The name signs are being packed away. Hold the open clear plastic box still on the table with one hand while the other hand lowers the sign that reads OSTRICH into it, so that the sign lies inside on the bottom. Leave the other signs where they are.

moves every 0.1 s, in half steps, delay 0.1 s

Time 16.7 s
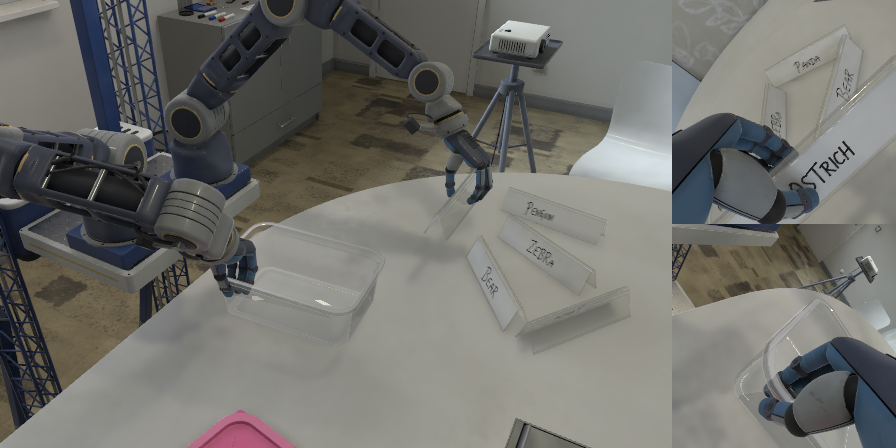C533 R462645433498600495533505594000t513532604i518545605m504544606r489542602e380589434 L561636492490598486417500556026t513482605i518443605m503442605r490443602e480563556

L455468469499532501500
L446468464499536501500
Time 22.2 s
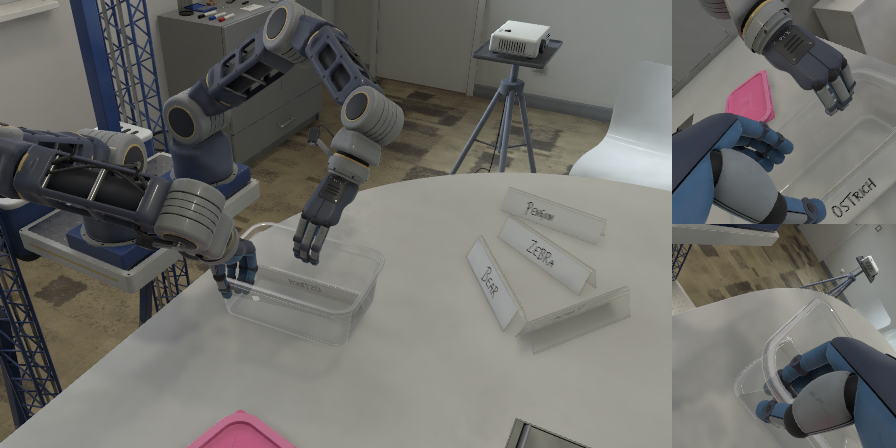C533 R462645433498600495533505594005t513529604i518547605m504546606r489544602e380588434 L493628444482598508544501590048t513491605i518431605m503430605r489430602e483575535

R496496496t500486500i500516500m500516499r501515500 L499428545
R497478497t500491500i499511500m500512500r501509499 L498444561
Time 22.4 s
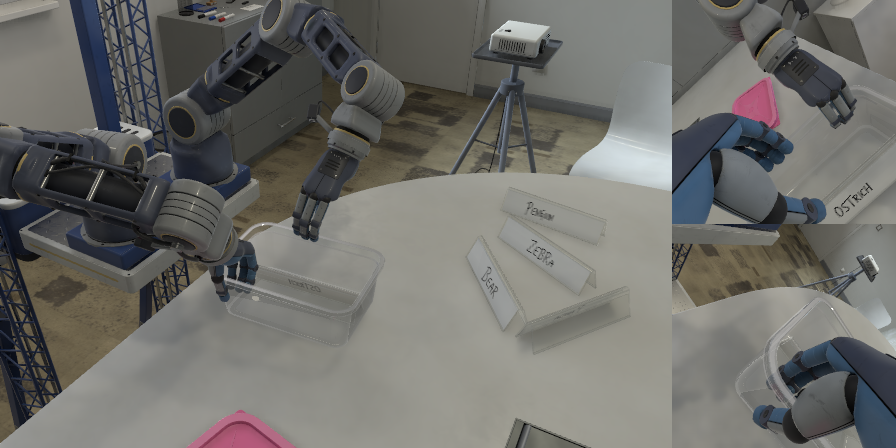C533 R461645432498600495533506594030t513518605i519560605m504560605r489558603e380588434 L493618449482598508543501590048t513491605i518431605m503430605r489430602e480569540

R497456500r500506500 L496460572
R494428500 L499474572
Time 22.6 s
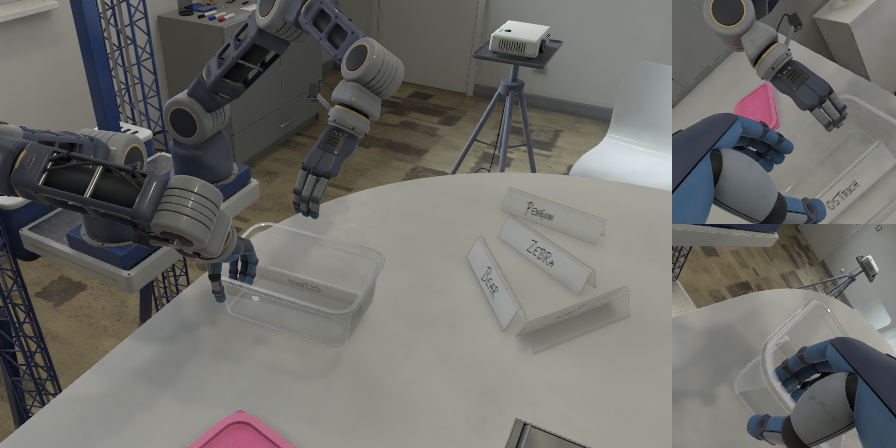C533 R461642432498600495533506594035t513515605i518563605m504563605r490560602e380588435 L493614455482598508544501590048t513491605i518431605m503430605r489430602e479567543

R489408498 L500484562
R479410494t499500500 L499492548
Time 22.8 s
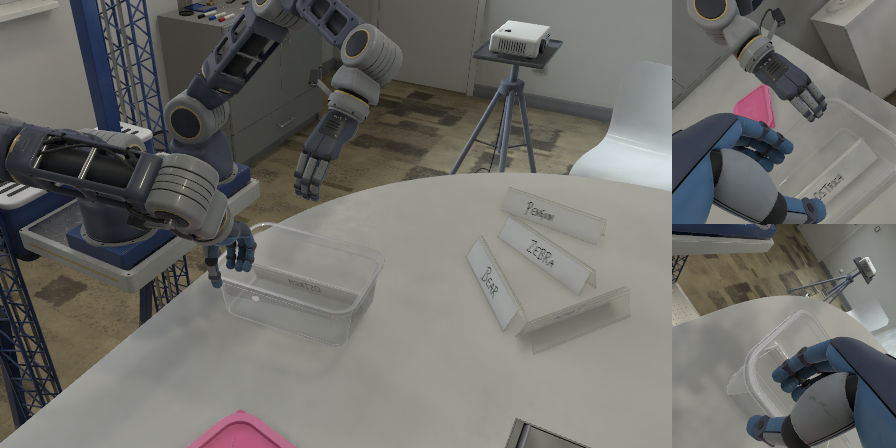C533 R460630432498600494533506594036t513515605i518563605m504564605r490563603e380583438 L493612464482598508543501590048t513491605i518431605m503430605r489430602e476561553

R466426490 L497496536
R460450488 L497498519
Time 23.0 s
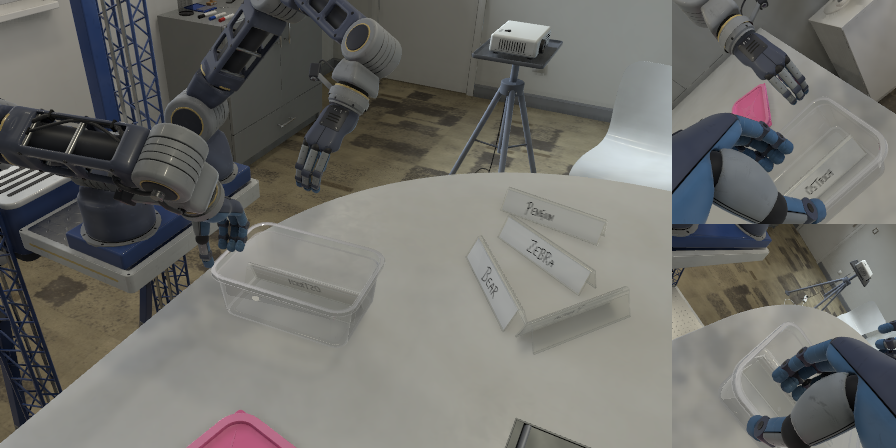C533 R458624431498600494533506594036t513515605i518563605m504564605r489564603e379581439 L493612467482598508543501590048t513491605i518431605m503430605r489430602e475560554

R464474489
R479488494
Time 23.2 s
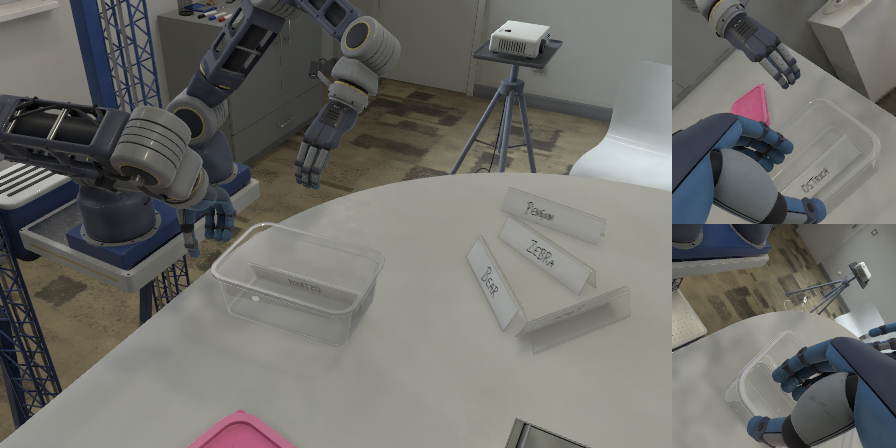C533 R453619429498600495533506594036t512515605i518563605m504564605r489564603e376579441 L493612468482598508544501590048t513491605i518431605m503430605r489430602e475559556

hold
hold
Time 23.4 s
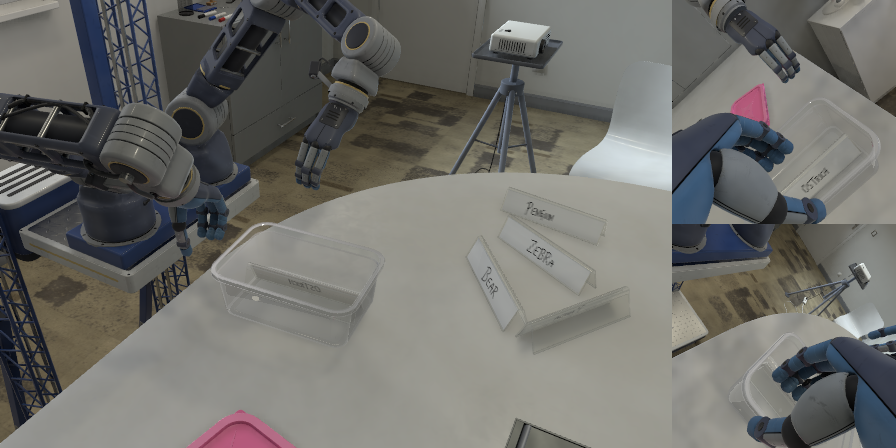C533 R452619429498600495533506594036t512515605i518563605m504564605r489564603e375579441 L493612468482598508544501590048t513491605i518431605m503430605r489430602e475559556

hold
L497498503
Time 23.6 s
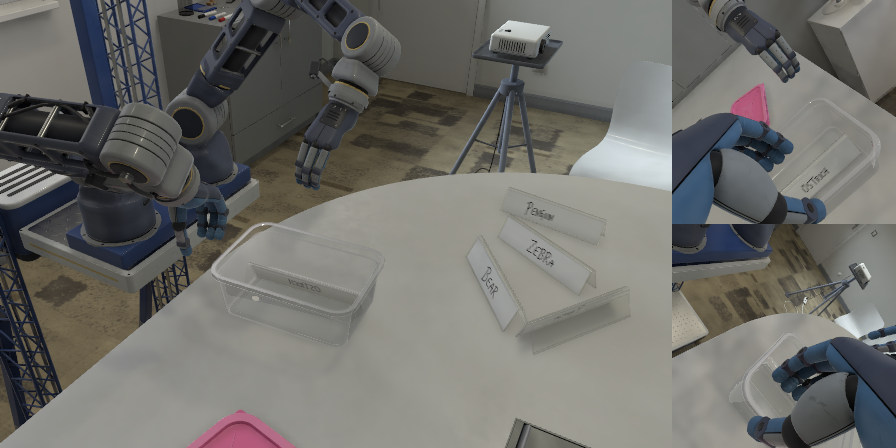C533 R452619429498600495533506594036t512515605i518563605m504564605r489564603e375579441 L493612468482598508544501590048t513491605i518431605m503430605r489430602e475559556

hold
hold
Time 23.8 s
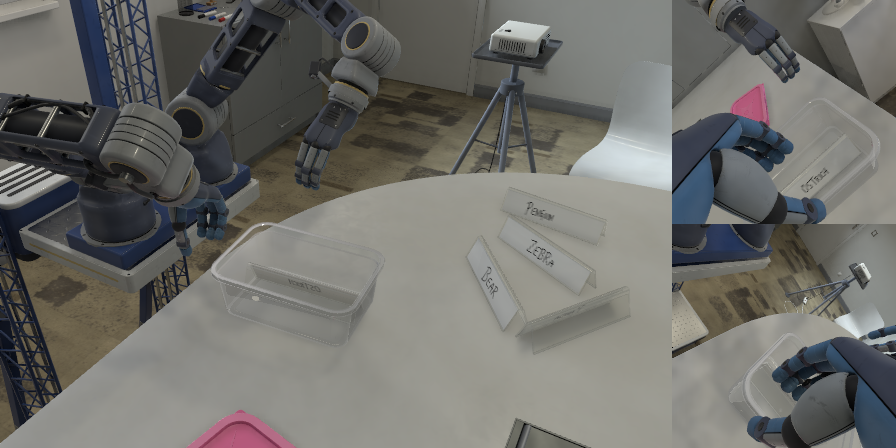C533 R452619428498600495533506594036t512515605i518563605m504564605r489564603e375579441 L493612468482598508544501590048t513491605i518431605m503430605r489430602e475559556

hold
hold
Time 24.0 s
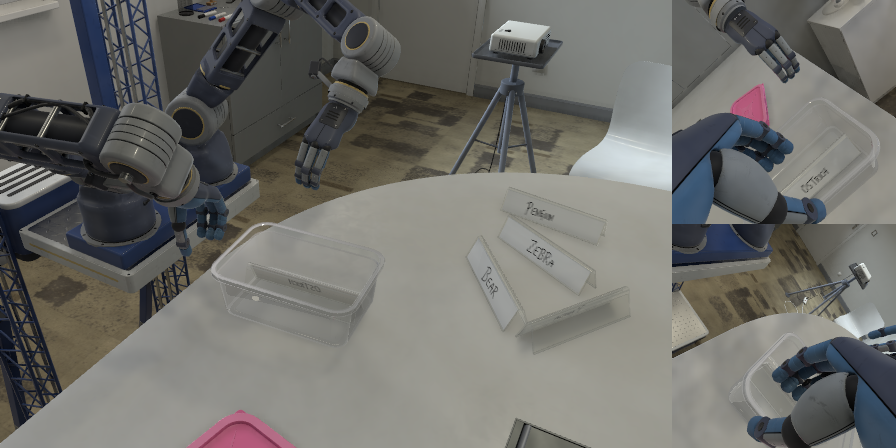C533 R452619428498600495533506594036t512515605i518563605m504564605r489564603e375579441 L493612468482598508544501590048t513491605i518431605m503430605r489430602e475559556

hold
hold
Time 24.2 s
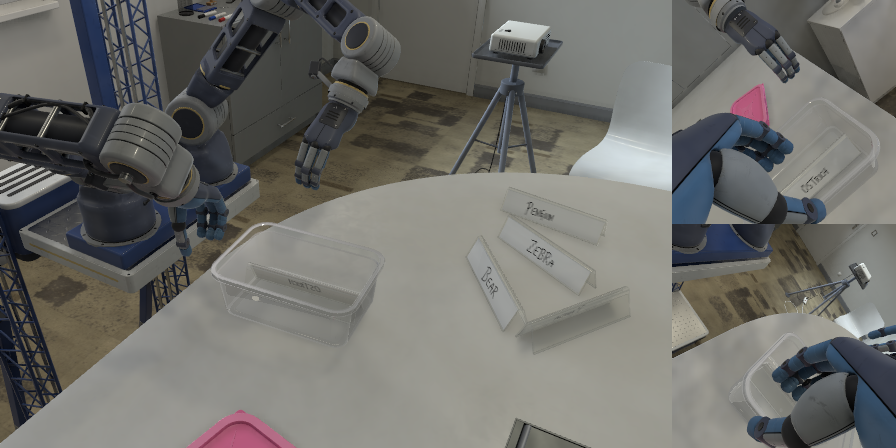C533 R452619428498600495533506594036t512515605i518563605m504564605r489564603e375579441 L493612468482598508544501590048t513491605i518431605m503430605r489430602e475559556

done
